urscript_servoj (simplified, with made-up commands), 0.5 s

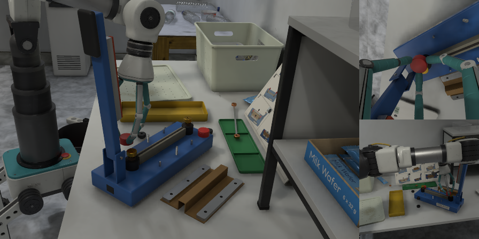R joints 85 125 -102 119 78 -83 33, 114 -700 825, -21 -10 -97, 79 -60 -11, 29, tips 0 -21 198, 18 10 199, -17 10 199. Torso joints 314. Base. Camera -184 -1440 1282, 46 76 -45, 87 -50 4
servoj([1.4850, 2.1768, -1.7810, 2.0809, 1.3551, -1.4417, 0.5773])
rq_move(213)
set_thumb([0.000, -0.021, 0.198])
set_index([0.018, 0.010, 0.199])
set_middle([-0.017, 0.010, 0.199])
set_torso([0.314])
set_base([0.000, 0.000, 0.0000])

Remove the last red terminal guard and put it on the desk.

servoj([1.4856, 2.1760, -2.0558, 2.3309, 1.1334, -1.3122, 0.8887])
rq_move(235)
set_thumb([0.000, -0.012, 0.196])
set_index([0.005, 0.000, 0.194])
set_middle([-0.006, 0.002, 0.195])
set_torso([0.316])
set_base([0.000, 0.000, 0.0001])
